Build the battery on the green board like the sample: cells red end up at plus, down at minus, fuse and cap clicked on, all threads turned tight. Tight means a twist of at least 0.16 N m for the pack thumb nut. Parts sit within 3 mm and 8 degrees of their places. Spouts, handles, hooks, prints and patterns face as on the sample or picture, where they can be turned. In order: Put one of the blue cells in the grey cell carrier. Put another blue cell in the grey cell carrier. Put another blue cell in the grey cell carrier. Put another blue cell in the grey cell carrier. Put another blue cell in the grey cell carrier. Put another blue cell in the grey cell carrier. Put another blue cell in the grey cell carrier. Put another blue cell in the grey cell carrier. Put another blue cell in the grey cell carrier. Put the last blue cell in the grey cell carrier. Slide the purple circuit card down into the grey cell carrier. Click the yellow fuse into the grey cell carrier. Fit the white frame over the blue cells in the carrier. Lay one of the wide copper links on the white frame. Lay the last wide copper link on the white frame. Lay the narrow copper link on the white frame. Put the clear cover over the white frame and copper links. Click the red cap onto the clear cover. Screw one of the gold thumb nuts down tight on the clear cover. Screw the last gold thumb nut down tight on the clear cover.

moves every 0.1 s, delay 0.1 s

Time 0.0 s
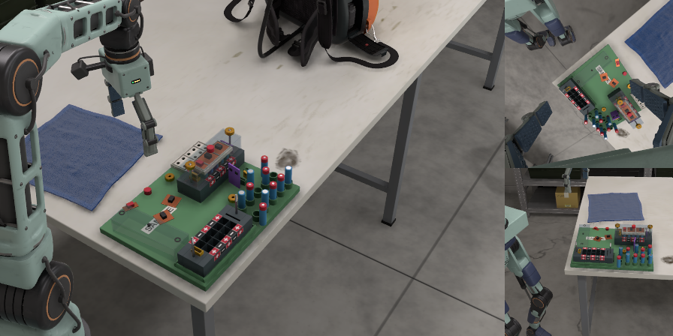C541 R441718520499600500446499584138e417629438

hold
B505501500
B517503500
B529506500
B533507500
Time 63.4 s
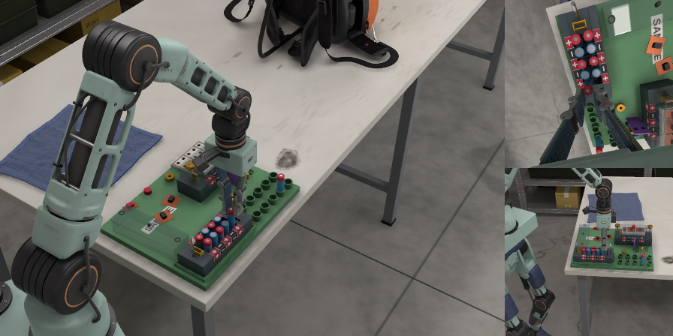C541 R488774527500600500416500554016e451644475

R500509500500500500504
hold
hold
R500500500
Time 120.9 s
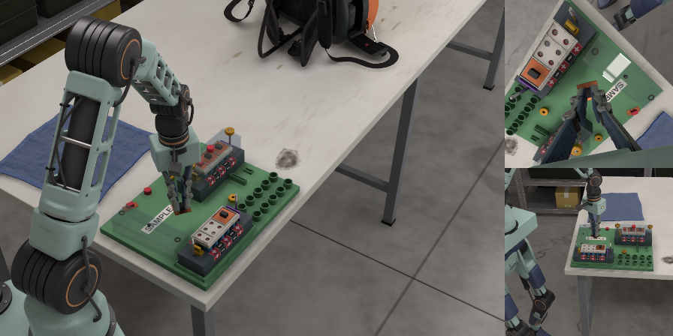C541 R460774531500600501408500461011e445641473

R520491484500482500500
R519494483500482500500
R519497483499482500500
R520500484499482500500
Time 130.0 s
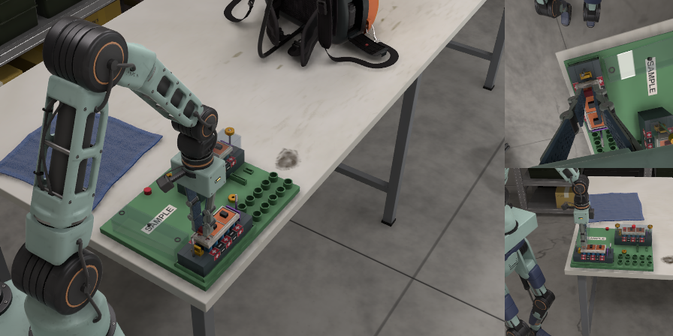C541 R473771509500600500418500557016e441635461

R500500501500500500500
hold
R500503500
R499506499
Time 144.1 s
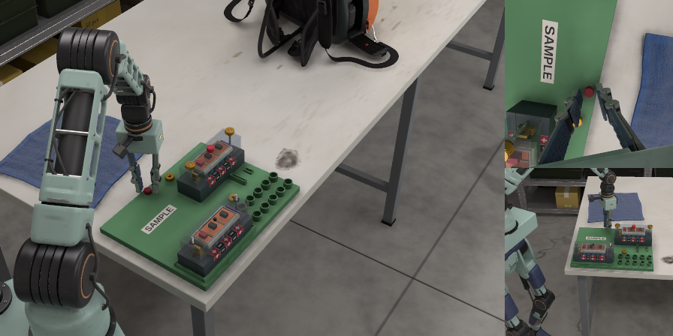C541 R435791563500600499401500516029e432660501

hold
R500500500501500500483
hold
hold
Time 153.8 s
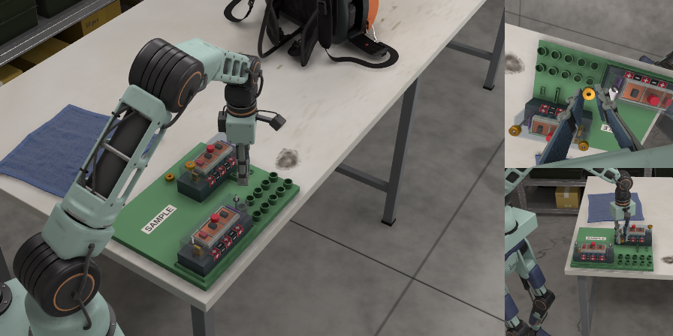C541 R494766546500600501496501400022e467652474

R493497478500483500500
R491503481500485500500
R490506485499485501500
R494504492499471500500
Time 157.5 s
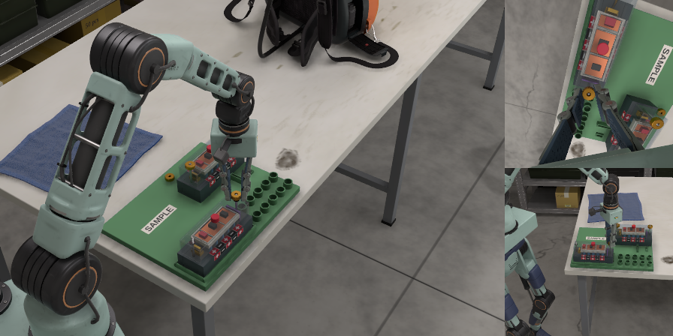C541 R490769535500600500401500515022e453646477

R500502500500555500500
R500502500500555500500
R500502499500556499500
R500502499500556499500
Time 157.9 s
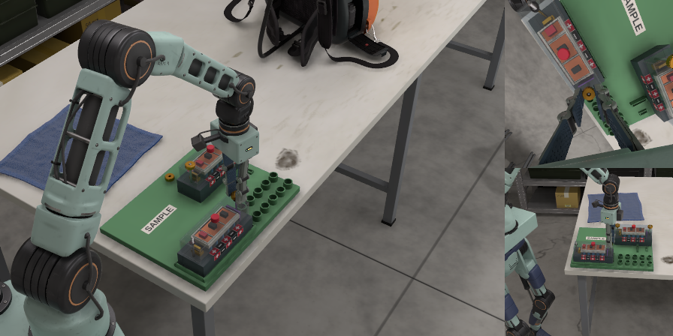C541 R490770535500600500445500584022e448646480

R500501499500555500500
R500501500500556500500
R499501500500556500500
R499501500500556499500
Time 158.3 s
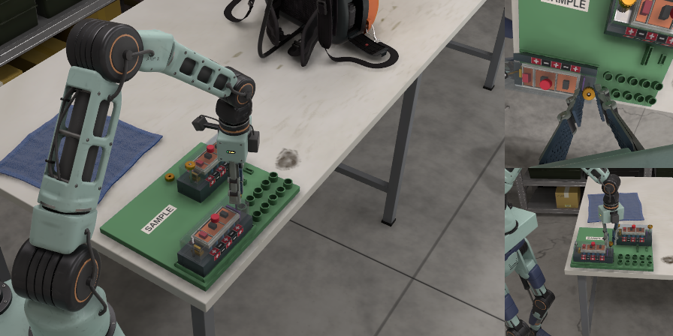C541 R490770535500600500525500597022e442647484

R499501500500555499500e483505511
R499501499501556499500
R499501499501555499500
R499501500500555500500
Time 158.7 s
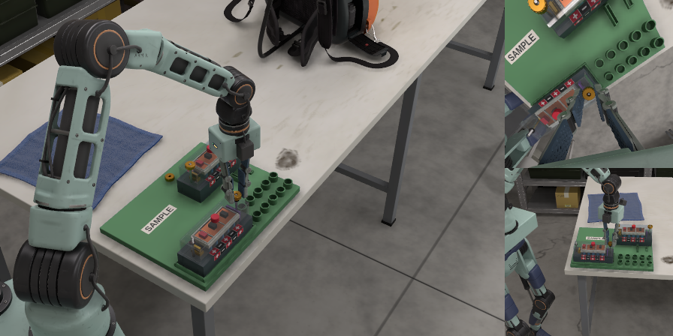C541 R490770535500600500589500546022e436649488

R499501500500555500500
R499500500500551499500
R499500500500532500500
R500500500500512500500
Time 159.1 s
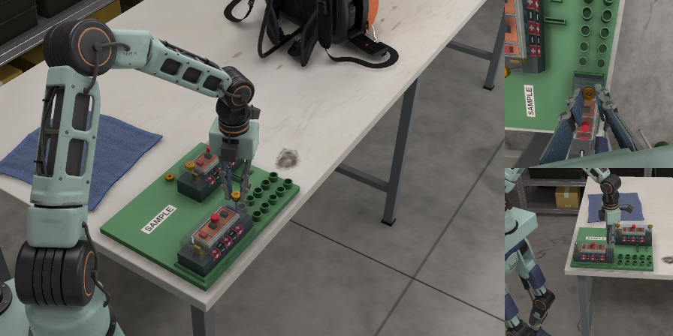C541 R490770535500600500595500467022e430652493

hold
hold
R499500500499499500510
R499500500499499500506
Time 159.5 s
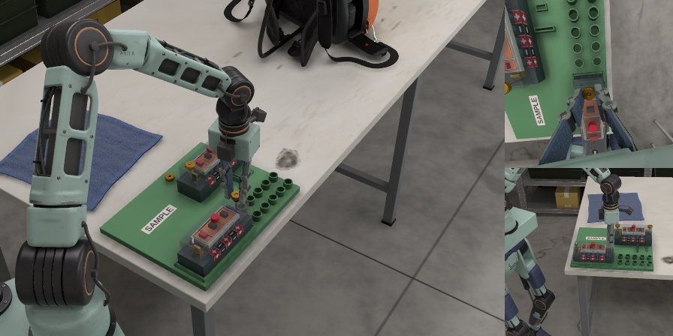C541 R490770535500600500591500457022e429652493

R500500500500500500500
hold
R501500499500496500500
R500500500500477500500
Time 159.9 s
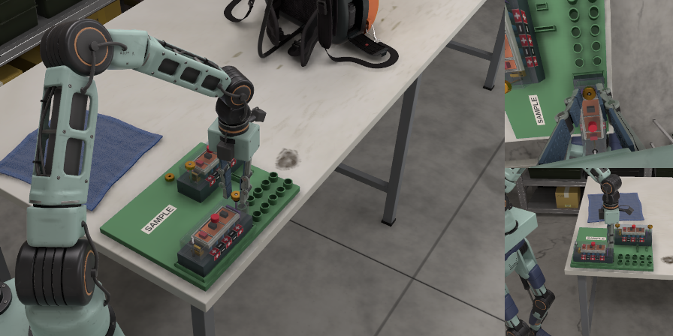C541 R490770535500600500591500458028e429652494

R500500500500456500500
R500500500500447500500
R500500500500446500500e512495492
R500500500499446501500
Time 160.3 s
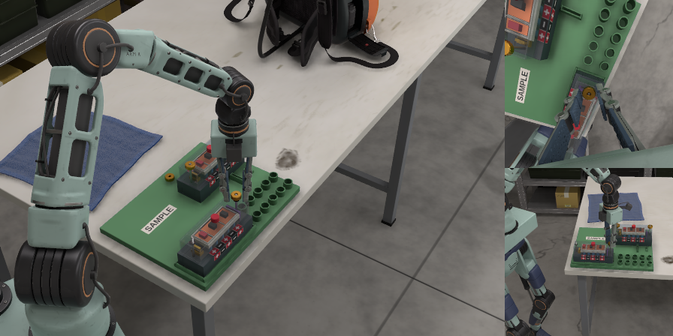C541 R490770535500600500599500512028e433650490

R500500500499445501500
R501500500500445500500
R500500500500445500500
R499500500500446501500
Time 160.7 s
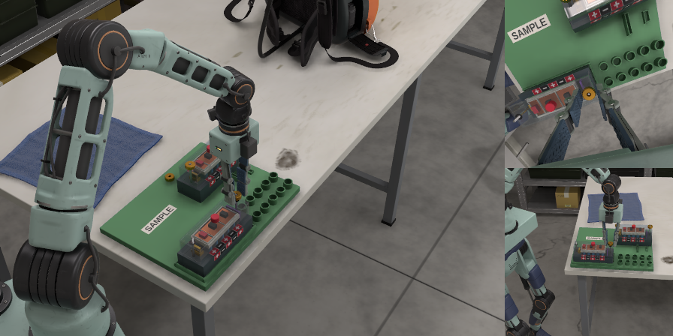C541 R490770535500600500558500581028e439648486

R500500501500445501500
R501500500500445500500
R500500500500445500500
R500500500500445501500
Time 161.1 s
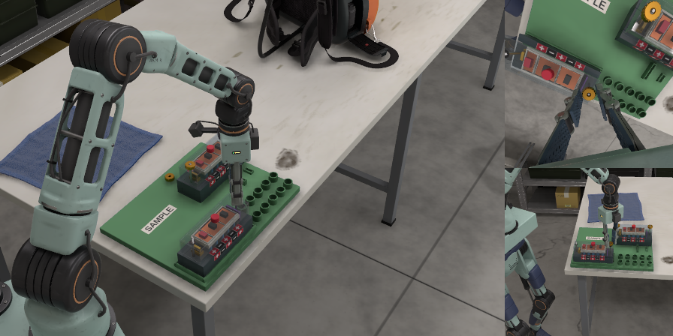C541 R490770535500600500479500598028e445646482

R500500500499445501500
R500500500499446500500
R500500500500445500500
R500500499500445500500
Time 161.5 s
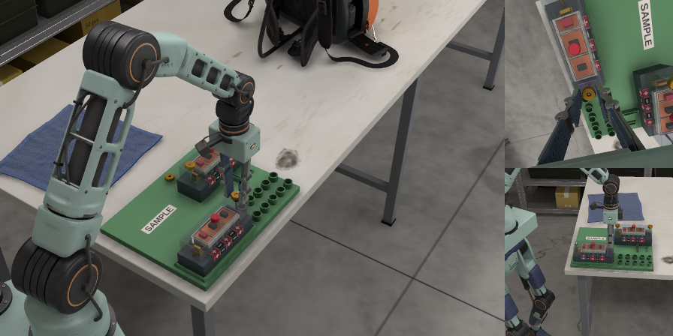C541 R490770535500600500414500551028e451646478

R500500499500445500500
R500501500500445501500
R500501500500446501500
R501500500500445500500e510502494
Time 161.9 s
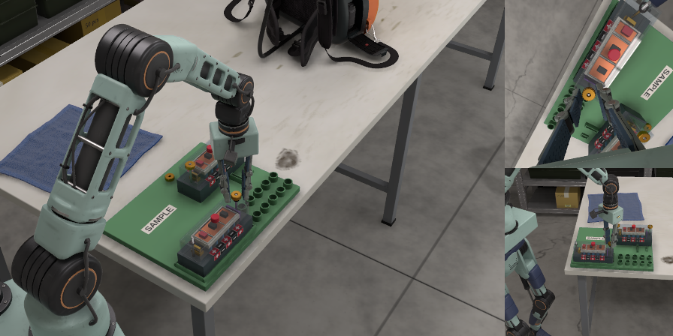C541 R490770534500600500405500470028e456646474

R500499500500445500500
R499500501499446500500
R501501500500446500500
R500501500500445500500
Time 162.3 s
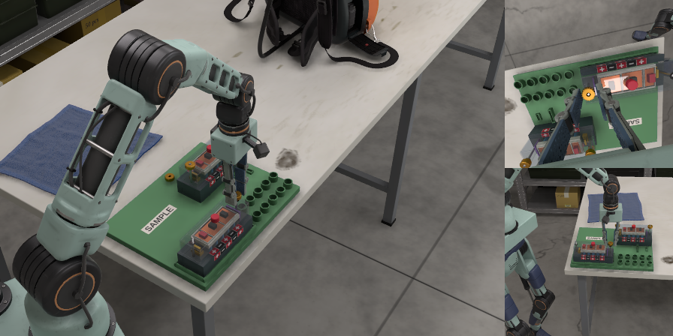C541 R490770535500600500458500409028e461647471

R500500500500445500500
R500500500500445500500
R500500500500445500500
R500500500499445500500
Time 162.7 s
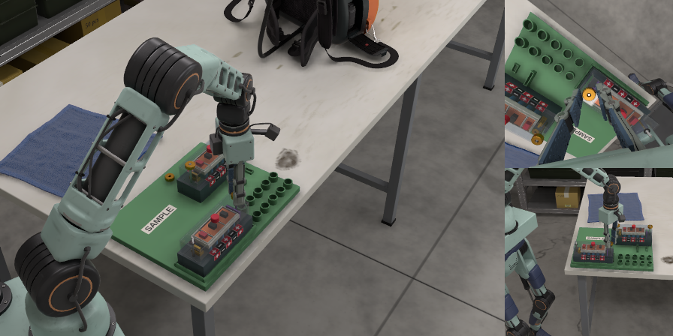C541 R490770535500600500539500408028e468648467

R500500500500449500500
R500500500500469501500
R500500500500489500500
hold
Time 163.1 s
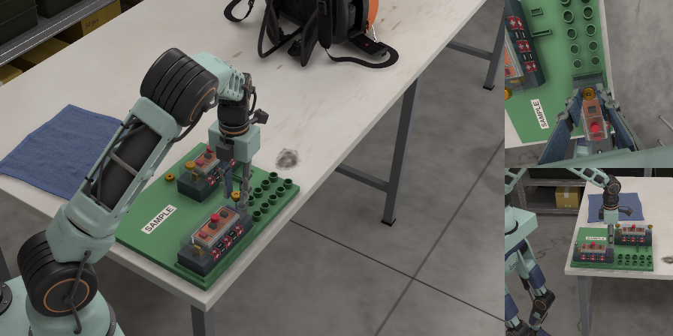C541 R490770534500600500589500454028e473651464

R500500500500500500488
hold
hold
hold
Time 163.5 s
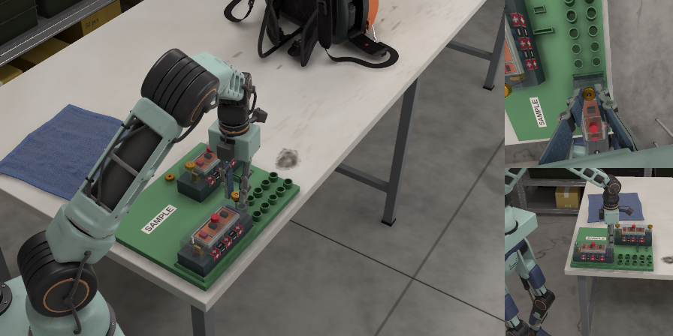C541 R490770535500600500589500455023e473651464

hold
R500500500500501500492
hold
R500500500500500500500
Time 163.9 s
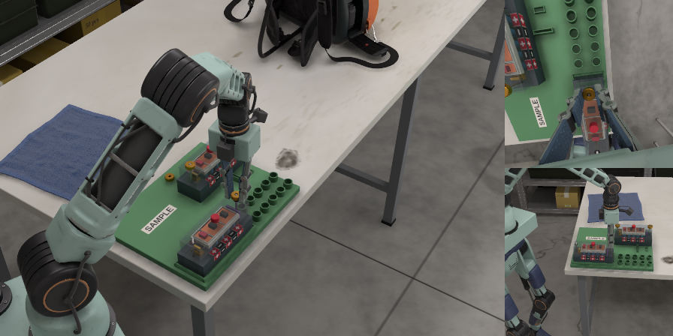C541 R490770535500600500589500455022e473651464

hold
R500500500500504500500
R500500500500523500500
R500500500500543500500
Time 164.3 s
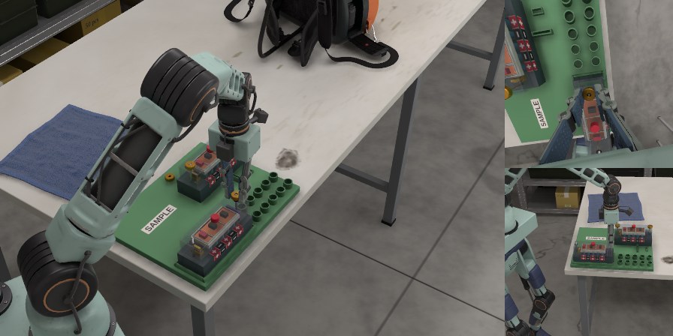C541 R490770535500600500586500449022e473651464

R500500500500553500500
R500500500500555500500
R500500500500554500500
R500500500500555500500
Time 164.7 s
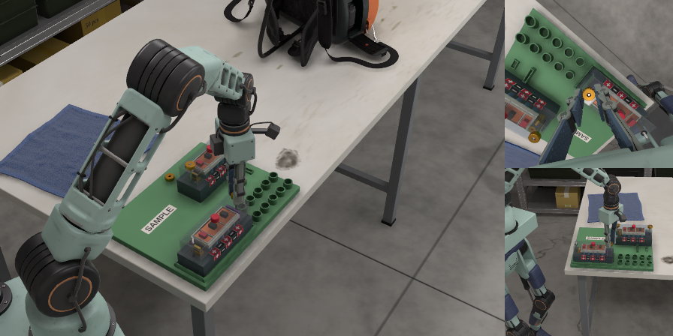C541 R490770535500600500524500403022e468649467

R500500500500555499500
R500500500500555499500
R500500500500555499500e483496510
R500500500501555500500
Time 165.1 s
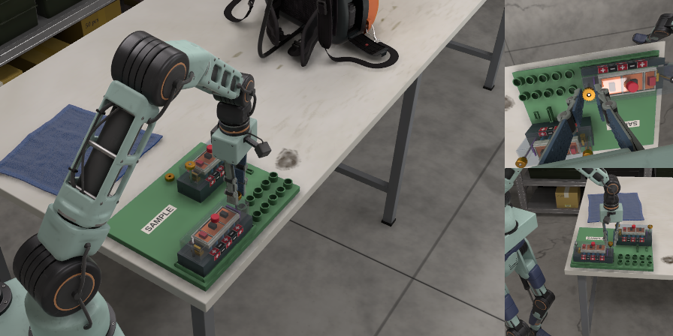C541 R490770535500600500444499417022e462647471

R500500500501555499500
R500500500500554499500
R500500500500554500500
R500500500500555500500
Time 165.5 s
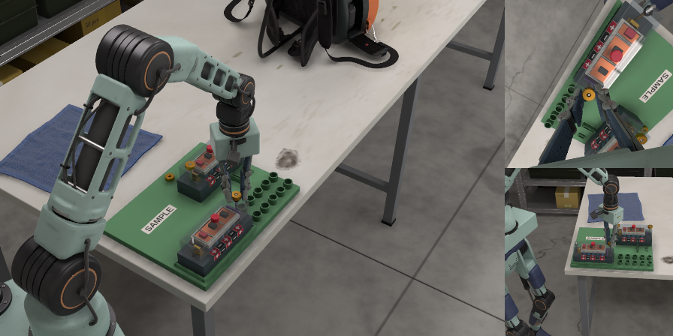C541 R490770534500600500401500485022e456646475

R500500500500556499500
R500500500500556499500
R500500500500554500500
R500500500500555500500
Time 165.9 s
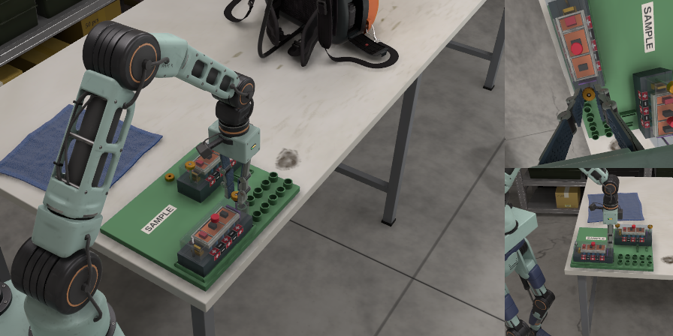C541 R490770535500600500423500564022e450646478

R500500500500555499500
R500500500500555499500
R500500500500555500500
R500500500500555500500e484504511
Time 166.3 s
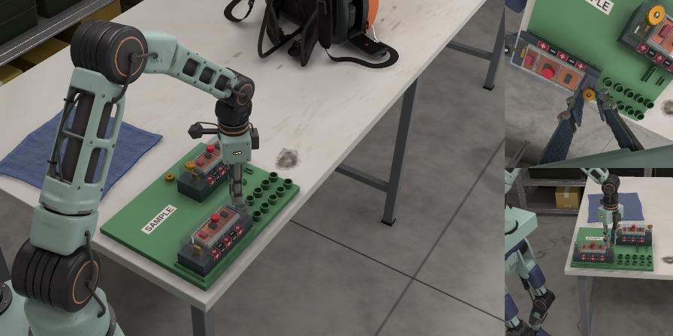C541 R490770535500600500495500600022e445646482

R500500500500555499500
R500500499500554499500
R500500499500554499500
R500500499500555499500
